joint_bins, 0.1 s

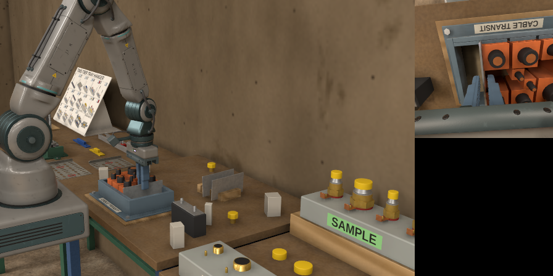R joints -2 24 7 136 -9 20 16, 404 48 77, 1 0 -100, -2 100 0, 12. Torso joints 574. Base. Camera -293 -1347 629, 53 81 -26, 84 -55 1

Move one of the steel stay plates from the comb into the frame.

128 128 128 128 128 128 128 29 128 128 128 128
